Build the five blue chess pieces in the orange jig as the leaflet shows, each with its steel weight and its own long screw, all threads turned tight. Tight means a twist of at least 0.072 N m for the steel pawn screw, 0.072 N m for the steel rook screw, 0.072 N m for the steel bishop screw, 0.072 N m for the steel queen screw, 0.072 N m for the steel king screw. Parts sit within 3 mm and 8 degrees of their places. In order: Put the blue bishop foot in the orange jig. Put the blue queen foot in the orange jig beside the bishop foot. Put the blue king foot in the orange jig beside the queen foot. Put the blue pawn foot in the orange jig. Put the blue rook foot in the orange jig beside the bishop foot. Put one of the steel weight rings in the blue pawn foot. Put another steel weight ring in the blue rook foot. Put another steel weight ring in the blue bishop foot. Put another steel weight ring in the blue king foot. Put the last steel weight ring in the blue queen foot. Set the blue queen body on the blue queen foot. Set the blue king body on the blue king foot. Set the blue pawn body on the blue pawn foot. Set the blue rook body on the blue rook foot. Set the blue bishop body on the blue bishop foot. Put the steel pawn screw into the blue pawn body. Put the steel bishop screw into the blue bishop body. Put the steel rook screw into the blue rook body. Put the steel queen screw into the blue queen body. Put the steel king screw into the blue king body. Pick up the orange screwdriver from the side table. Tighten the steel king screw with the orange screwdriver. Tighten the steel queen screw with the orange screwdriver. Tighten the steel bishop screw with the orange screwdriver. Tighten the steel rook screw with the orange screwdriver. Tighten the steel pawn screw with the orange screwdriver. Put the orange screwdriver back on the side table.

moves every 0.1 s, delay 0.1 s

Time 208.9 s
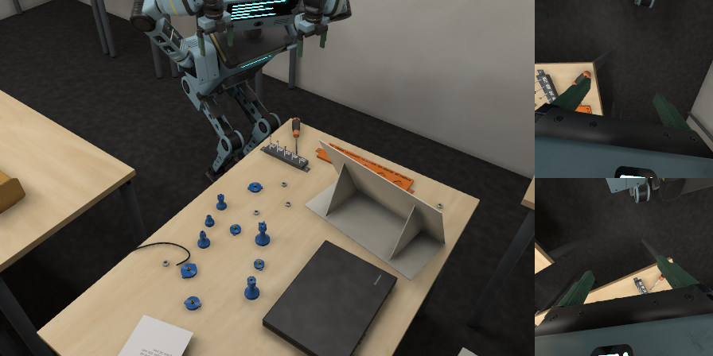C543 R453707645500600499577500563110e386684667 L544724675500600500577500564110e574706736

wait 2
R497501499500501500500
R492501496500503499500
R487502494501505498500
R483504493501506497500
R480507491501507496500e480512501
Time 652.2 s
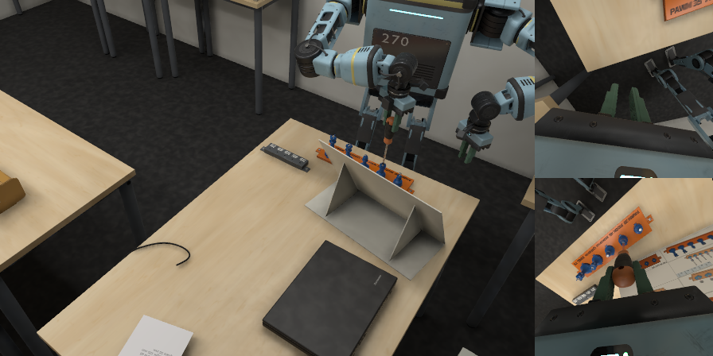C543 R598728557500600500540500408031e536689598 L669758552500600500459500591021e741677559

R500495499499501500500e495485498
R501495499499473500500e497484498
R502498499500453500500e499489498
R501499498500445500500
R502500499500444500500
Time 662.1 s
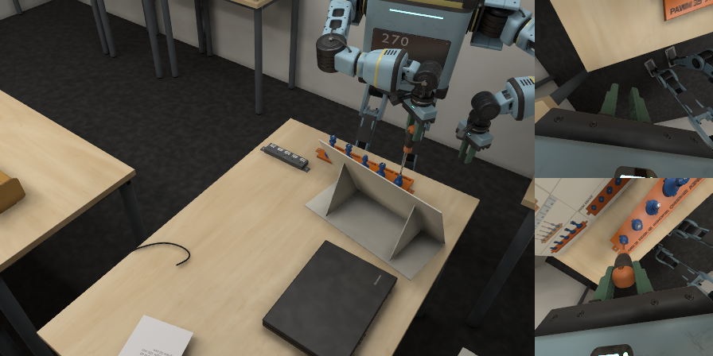C543 R614730548500600500479500598031e551679590 L669758552500600500459500591021e741678559

R500503497500559499500
R499503498500558499500e501506501
R499503498501558499500
R498503498501559499500
R498503498500559499500
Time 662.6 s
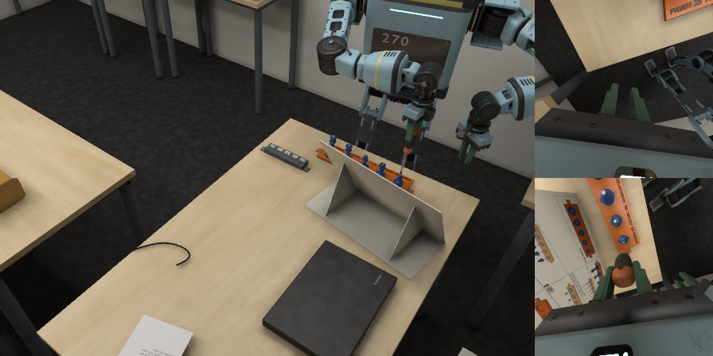C543 R614730546499600500578501563031e552682590 L669758552500600500459500591021e741677559

R498502499500559499500e498508502
R497502499500559499500
R497502500500558499500
R497502500500558499500
R498502501500559499500e499510504
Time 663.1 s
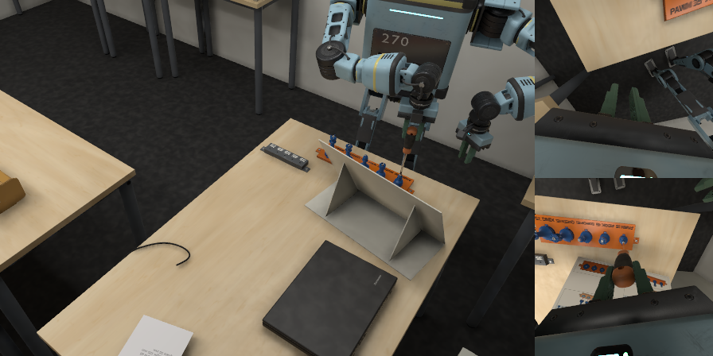C543 R612730546499600500591501458031e553687591 L669758552500600500459500591021e741678559

R498502502500559499500
R499502502500555499500
R500498501500532499500e498501500
R500495500499504500500e495487496
R500495498499476500500e495484496
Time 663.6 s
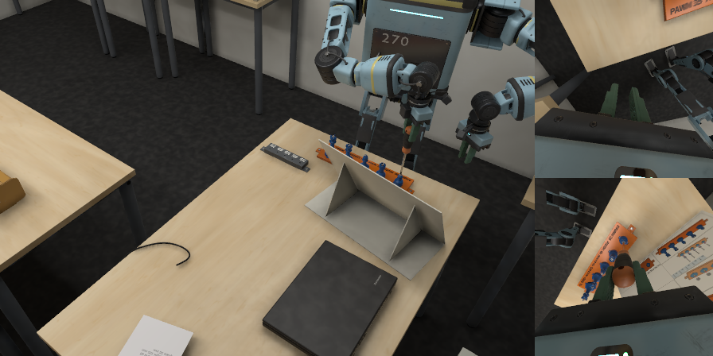C543 R612730547500600500521500402031e553691592 L669758552500600500459500591021e741678559

R501497498500454500500e499487497
R502499498500445500500
R503500498500444500500
R502501499499444501500
R503500500499444500500e500490498
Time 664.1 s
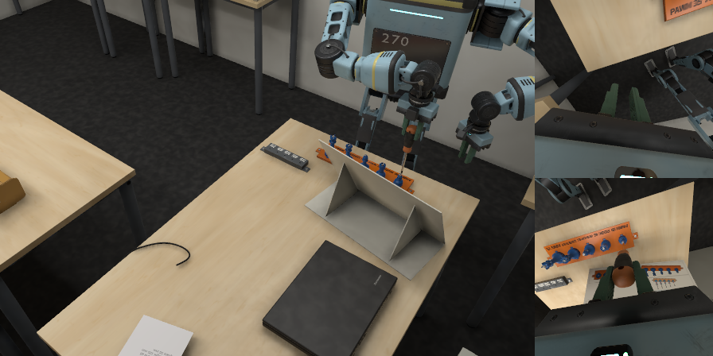C543 R612729546500600500584500446031e552685591 L669758552500600500459500591021e741677559

R503499500500443500500
R503500500500444500500
R503500501499444500500
R502500502499443501500
R501500502499443501500
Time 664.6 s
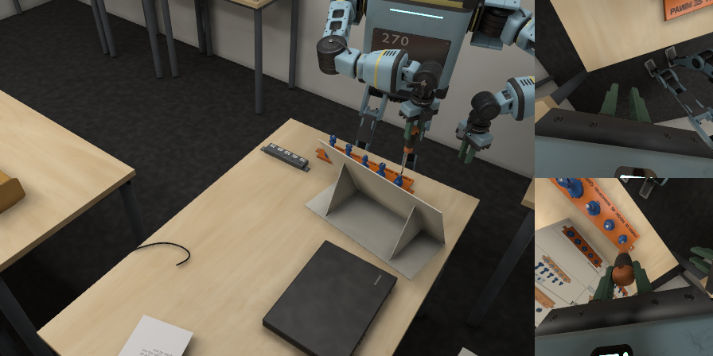C543 R614729546500600500587500549031e552681590 L669758552500600500459500591021e741677559

R502500503500444500500e498492498
R501500503500444500500
R500500503500443500500
R499500503500443500500
R499500503499444500500
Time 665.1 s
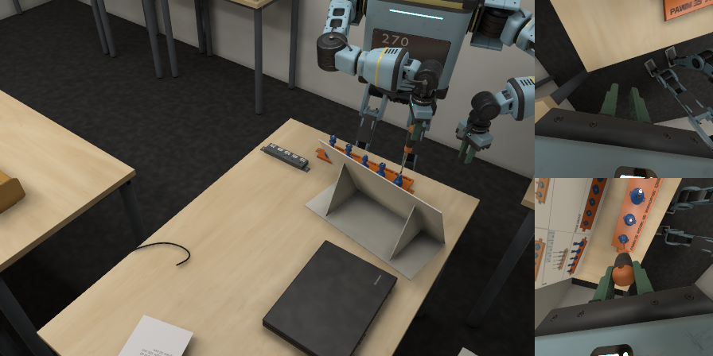C543 R614729548500600500498500600031e551678589 L669758552500600500459500591021e741678559

R499500503499444500500e497494500
R498500502500444500500
R497500501500444500500
R497500501499443500500
R497500500499443500500
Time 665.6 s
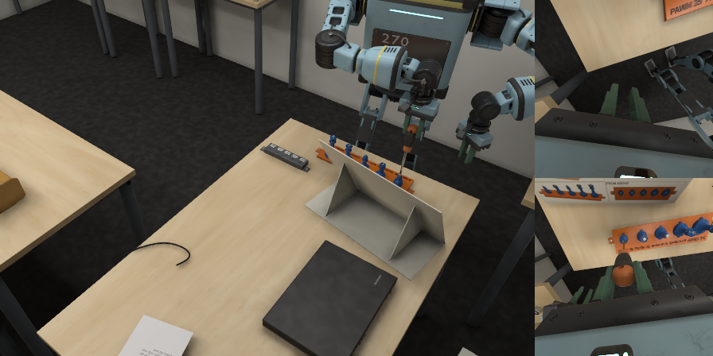C543 R613729549500600501411500545031e549676589 L669758552500600500459500591021e741678559

R497500500499446500500e498493500
R499500500500464500500
R500501500500484500500
R500505500
R500506500
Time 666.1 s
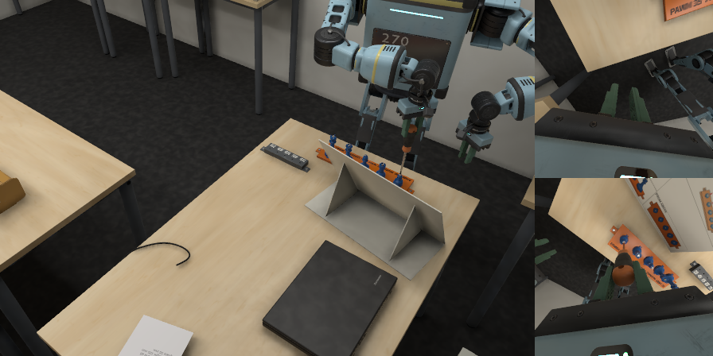C543 R612729549500600500405500470031e548674590 L669758552500600500459500591021e741677559

R500506500
hold
R500506500500500500500
hold
R499505500
R499496500
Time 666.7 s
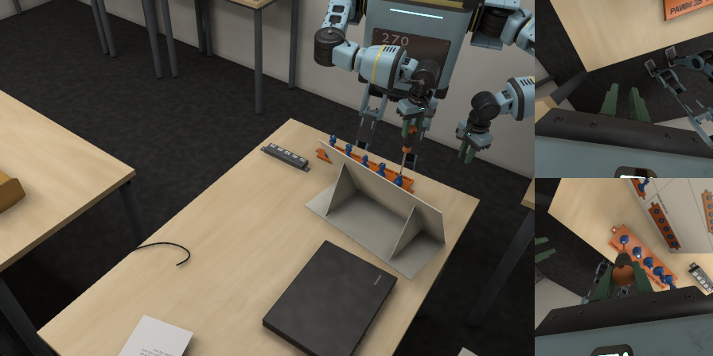C543 R613729549500600500405500469031e549674590 L669758552500600500459500591021e741677559

R499487500
R500486499
hold
hold
R500499500
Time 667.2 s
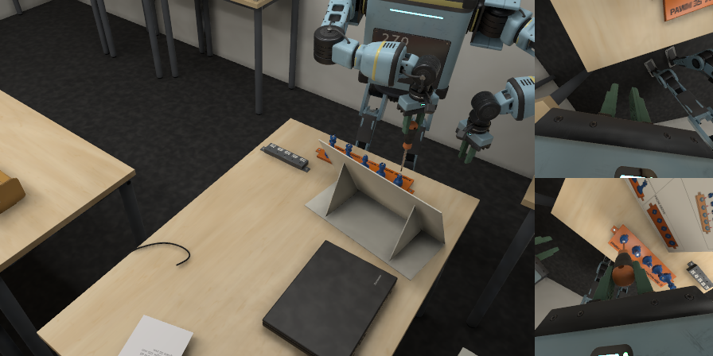C543 R612726549500600500405500470031e548672589 L669758552500600500459500591021e741677559

hold
hold
hold
R500506501
R500511501
R500510501
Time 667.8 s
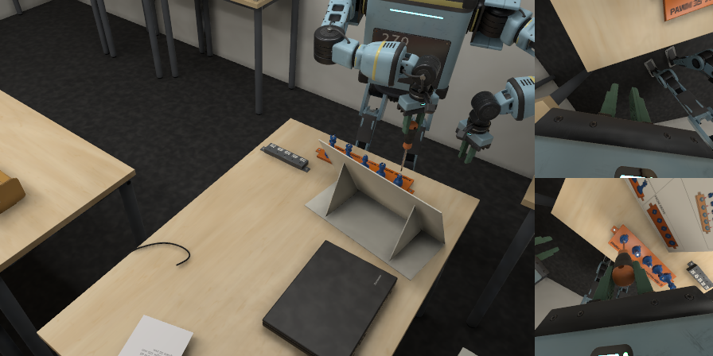C543 R612726549500600500405500470031e548673590 L669758552500600500459500591021e741677559

R500507500
R500507500
R500507500
hold
R500507500
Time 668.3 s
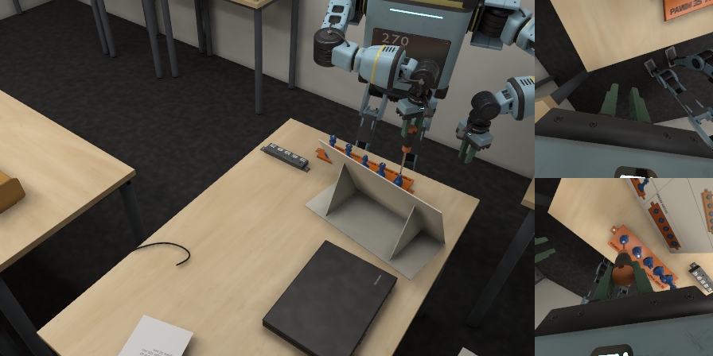C543 R612729549500600500405500470031e548675590 L669758552500600500459500591021e741677559

hold
hold
R500501500
R500496500
R500495499
R501497498
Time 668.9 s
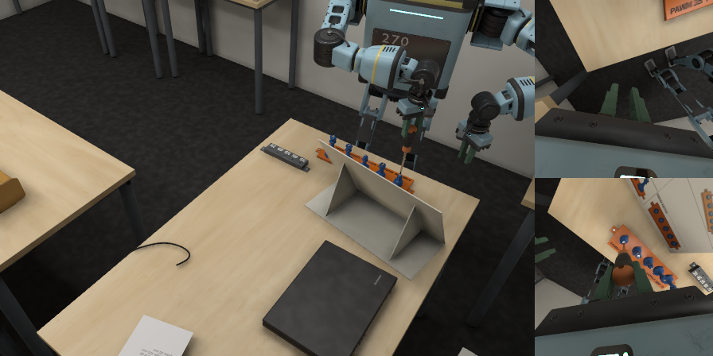C543 R612729549500600500405500470031e548675590 L669758552500600500459500591021e741678559

R501502498
R500505499
R500506500
R500509500
hold
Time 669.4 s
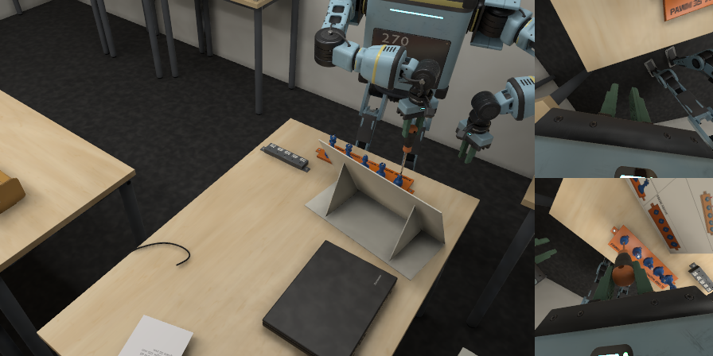C543 R613729548500600500405500470031e549674590 L669758552500600500459500591021e741677559

hold
R499509500
hold
R499508500
R499503500
R499499500500499501500
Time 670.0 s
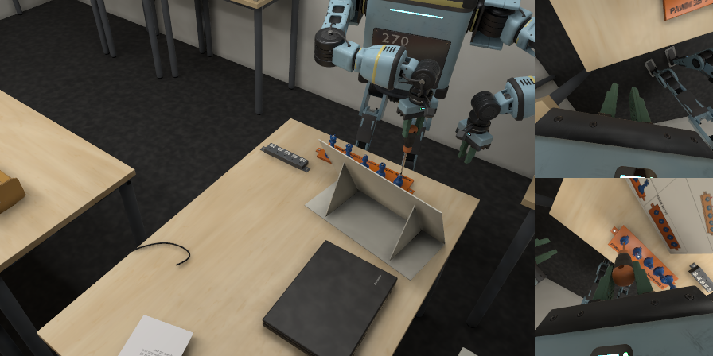C543 R613729548500600500405500470031e549675590 L669758552500600500459500591021e741677559

R500498501
R501499503
R501501503
R500504501
R500506500
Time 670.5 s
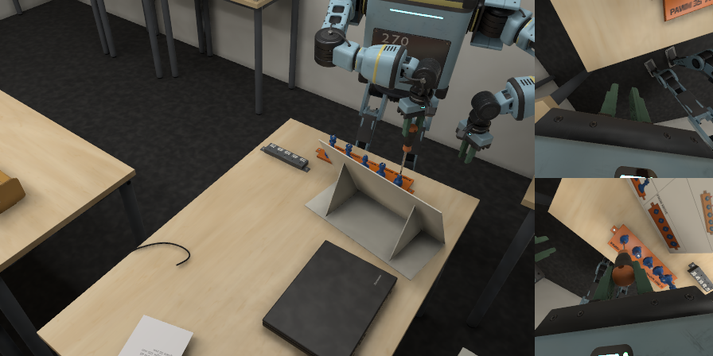C543 R613729549499600500405499469031e549674589 L669758552500600500459500591021e741677559

R500507500
R500507500
hold
hold
R501505500501525499500e500502500
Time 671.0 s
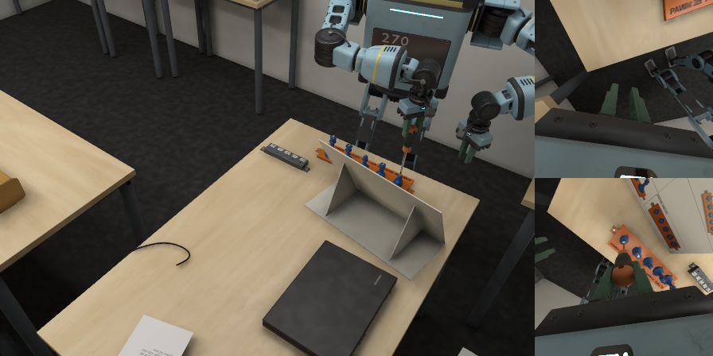C543 R613729549499600499405499469031e549675590 L669758552500600500459500591021e741677559

R502504499501550499500e501503500
R502504499501557499500e502505500
R502504499501558500500e502506500
R502504499500559500500e503507500
R502504498500558500500e503507500
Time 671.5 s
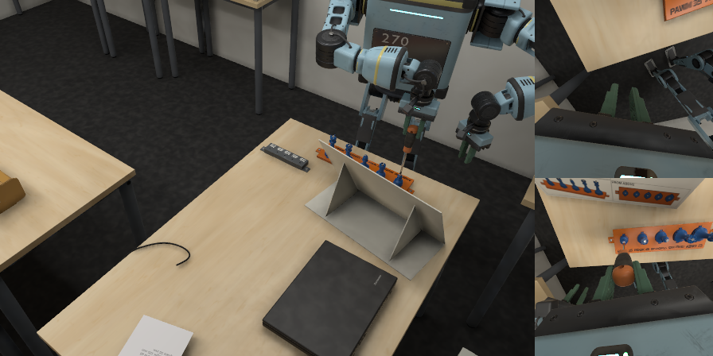C543 R614730549499600500418500557031e550676589 L669758552500600500459500591021e741677559

R501504497501558499500e503506500
R501504497501559499500
R500504497501559499500
R500504497501558499500
R499504497501558499500e501506501
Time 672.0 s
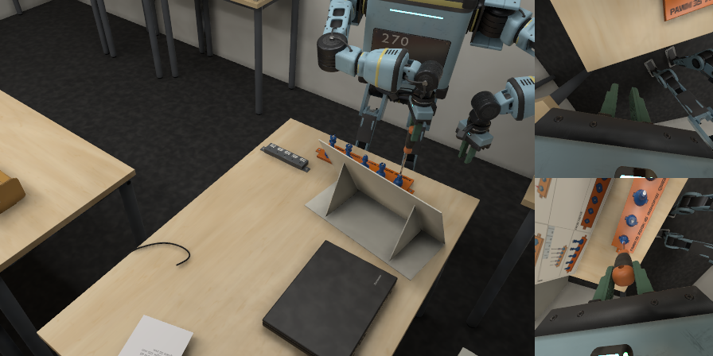C543 R614730547499600500514500599031e552679589 L669758552500600500459500591021e741677559

R499504498500559499500
R498504498500559499500
R498504498501559499500
R497504499501558499500e499508502
R497504500500558499500e497507502
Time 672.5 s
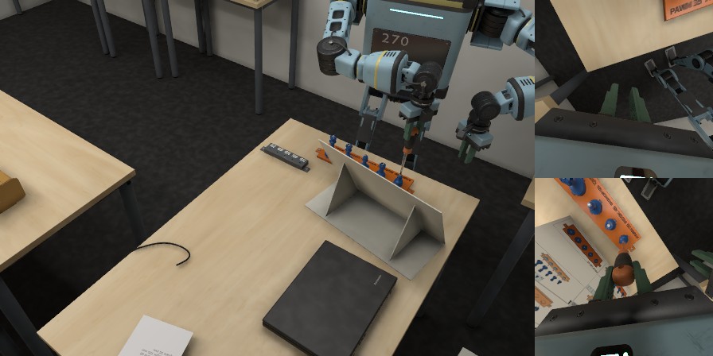C543 R613730546499600500595501532031e552682590 L669758552500600500459500591021e741677559

R497503500500558499500e497509503
R497503501500559499500
R498503501500559499500
R498503501500558499500e499511503
R499503502500558499500
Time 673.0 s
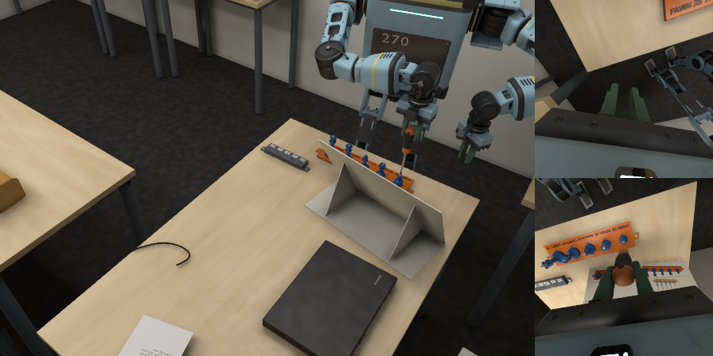C543 R612730547499600500571501430031e552687591 L669758552500600500459500591021e741677559

R499502502500554499500
R500499501500530499500e499503501
R501495500499501500500e496488498
R501495498499473500500e495482496
R500498498500453500500e497485497
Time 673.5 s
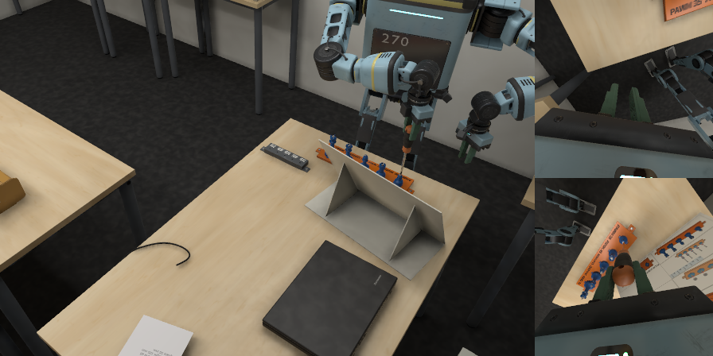C543 R612728547499600499530500405031e551688591 L669758552500600500459500591021e741677559

R501501498500445500500
R502499497500444500500
R502500499500444501500
R503500499499443500500
R503500499499443500500e501491498
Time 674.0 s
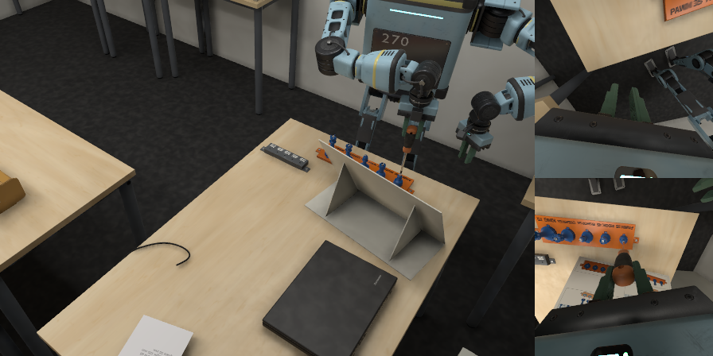C543 R612728546500600500598500478031e551682590 L669758552500600500459500591021e741677559

R503500500500444501500
R503500501500444500500
R503500502500444500500
R502500502499443500500
R502500503499443500500e499493499
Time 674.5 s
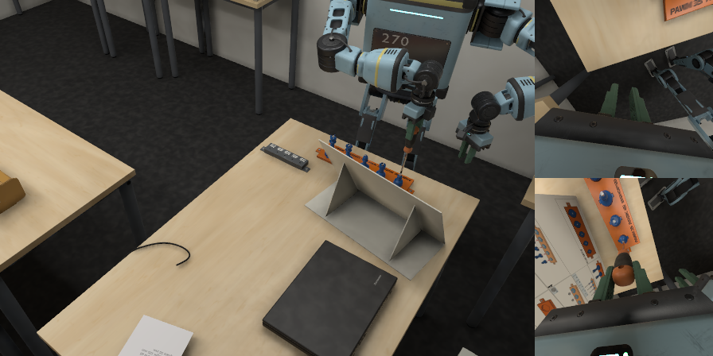C543 R614728546500600500565500576031e552679589 L669758552500600500459500591021e741677559

R501500503500443501500
R501500503500443501500
R500500503500444500500
R499500503499444500500
R498500503499443500500e496494500
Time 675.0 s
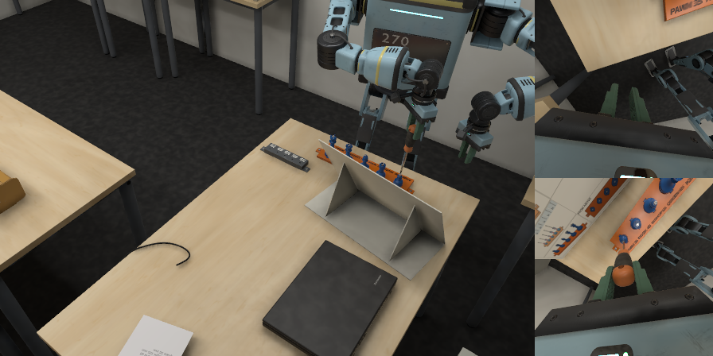C543 R614728548500600500464500593031e551676589 L669758552500600500459500591021e741677559

R498500502500443500500
R498500501500444500500
R498500501500444500500
R497500501499444500500
R497500501499447500500e497494500
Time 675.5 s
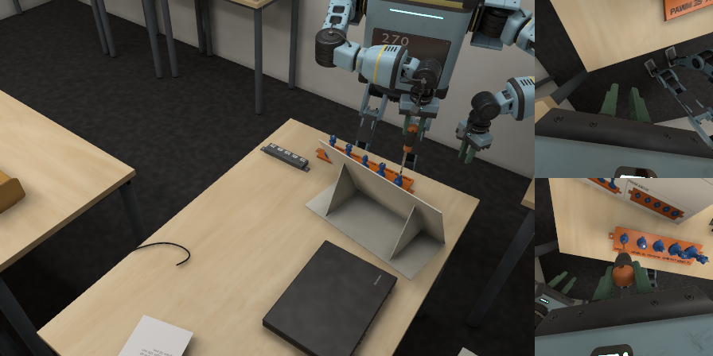C543 R613728549500600500401500511031e549675589 L669758552500600500459500591021e741677559

R498501500500465500500
R500501500500486500500
R500504500500497500500
R500506500500499500500
R500505500
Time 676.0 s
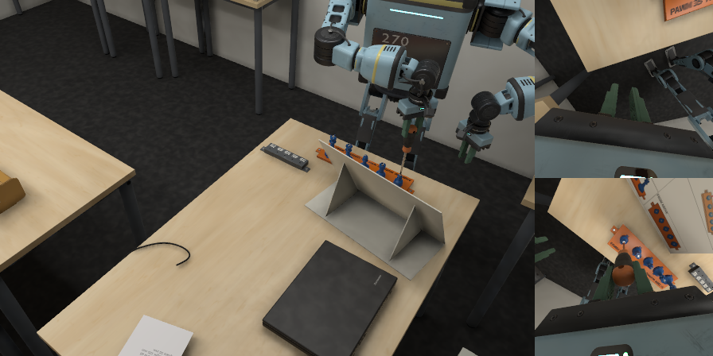C543 R613730549500600500405500469031e549674590 L669758552500600500459500591021e741677559

hold
hold
R501504500500525500500
R503504500500550500500
R503504499501558500500e504505499
R503504498501558500500e503504499
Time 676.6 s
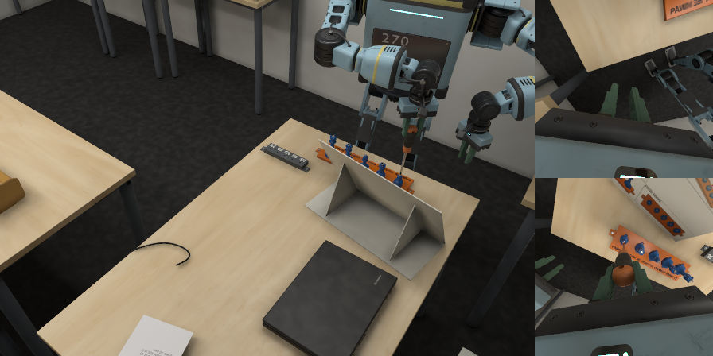C543 R613730549500600500400500504031e549675589 L669758552500600500459500591021e741677559

R502504498501558499500e503505500
R502504498500559499500e502506501
R501504498500559500500e503506500
R501504497501559500500e503507500
R500504497501559499500e502507500
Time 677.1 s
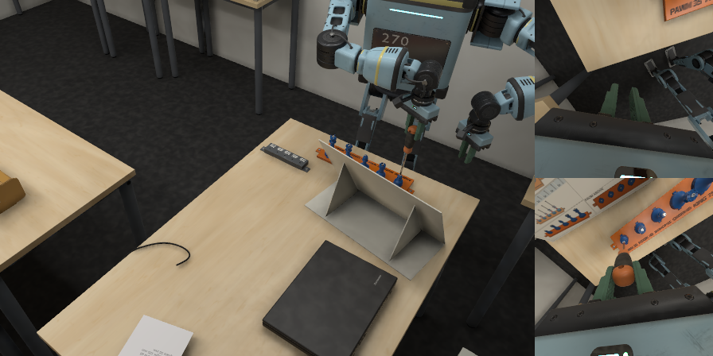C543 R614730548499600499459500591031e551676589 L669758552500600500459500591021e741677559

R500504497501559499500e501507501
R499504498501559499500e501508501
R499504498500559499500e500508501
R498504498501559499500e500508502
R498504498501559499500e500509502
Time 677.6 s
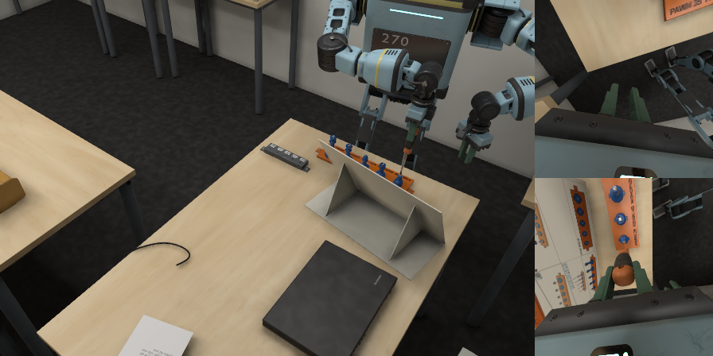C543 R614730546499600499563501577031e552679589 L669758552500600500459500591021e741678559

R498504499500559499500e499509502
R497504500500559499500e498510502
R497503500500559499500e497510503
R497503501500559499500
R498503501500558499500
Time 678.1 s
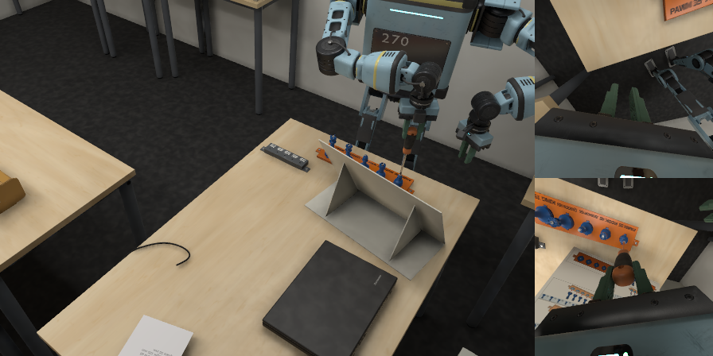C543 R612730546499600500597501478031e552683590 L669758552500600500459500591021e741677559

R498503502500558499500e498510503
R499503502500559499500
R499502502500555499500
R500499501
R500495500499501500500
